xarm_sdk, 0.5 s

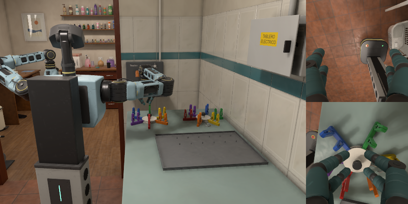R 506 -310 121, 0 -1 -100, 53 -85 1, 25, tips 19 -21 131, 19 21 131, -19 20 131, -19 -21 131. L 407 283 225, 0 0 -100, 0 -100 0, 112, tips 19 66 131, 19 -66 131, -19 -66 131, -19 66 131. Base. Camera -1050 -517 582, 95 10 -28, 10 -100 -1
right.set_servo_cartesian([506.0, -309.9, 120.9, 179.5, 0.0, 32.3])
right.set_gripper_position(191)
right.move_thumb(18.6, -20.6, 131.2)
right.move_index(18.6, 20.7, 131.3)
right.move_middle(-18.6, 20.2, 130.9)
right.move_ring(-18.6, -20.6, 131.1)
left.set_servo_cartesian([406.6, 283.5, 225.3, 179.9, 0.1, 0.0])
left.set_gripper_position(850)
left.move_thumb(18.6, 66.1, 131.0)
left.move_index(18.6, -66.1, 131.0)
left.move_middle(-18.6, -66.1, 131.0)
left.move_ring(-18.6, 66.1, 131.0)
base.move(0.0, 0.0, 0.0)

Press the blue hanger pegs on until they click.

right.set_servo_cartesian([487.1, -278.3, 116.5, 179.7, 0.4, 67.2])
right.set_gripper_position(194)
right.move_thumb(18.6, -20.7, 131.1)
right.move_index(18.6, 21.0, 131.2)
right.move_middle(-18.6, 20.2, 131.1)
right.move_ring(-18.6, -20.3, 131.2)
left.set_servo_cartesian([406.7, 283.5, 225.3, 179.9, 0.0, 0.0])
base.move(-0.2, 0.0, 0.0)
